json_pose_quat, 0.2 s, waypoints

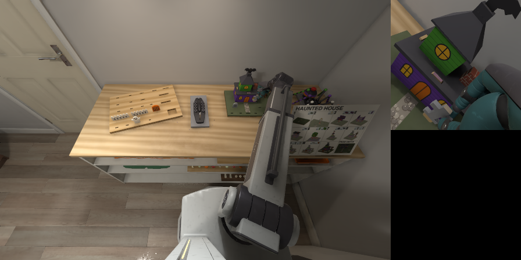R 710 -236 132, 0 -8 -100, 100 10 0, 0, tips 22 38 123, 19 54 121, 5 29 74, -8 26 70, -18 29 63. Base. Head 0 57. Camera 24 170 800, 54 0 -84, 0 -100 0
{"arm": {"position": [0.710, -0.236, 0.132], "rotation": [0.028, 0.671, 0.740, -0.027], "gripper": 0.000, "thumb": [0.022, 0.038, 0.123], "index": [0.019, 0.054, 0.121], "middle": [0.005, 0.029, 0.074], "ring": [-0.008, 0.026, 0.070], "little": [-0.018, 0.029, 0.063]}, "base": [0.000, 0.000, 0.000], "head": [0.000, 1.000]}

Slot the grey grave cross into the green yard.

{"arm": {"position": [0.712, -0.283, 0.118], "rotation": [0.031, 0.676, 0.736, -0.030], "thumb": [0.023, 0.050, 0.118], "index": [0.020, 0.044, 0.117], "ring": [-0.008, 0.026, 0.068], "little": [-0.016, 0.029, 0.065]}}
